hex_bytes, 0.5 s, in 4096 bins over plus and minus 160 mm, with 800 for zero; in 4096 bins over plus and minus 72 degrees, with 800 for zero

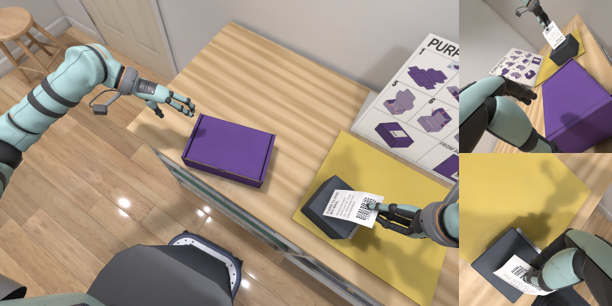R 306 463 66, -51 71 49, 51 70 -50, 0, tips 10 35 104, 14 42 105, 4 44 105. L -135 490 308, 34 94 -5, -93 34 13, 79, tips 13 7 104, 17 -84 106, 4 -85 105. Base. Camera 1440, 1 93 38, 100 -1 0

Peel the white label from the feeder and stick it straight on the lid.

71E460A237FC92A921FFF8008008008008008008008008007FD7FE8047F78037FF06A7FF7DC7FE800800800800800800800800800
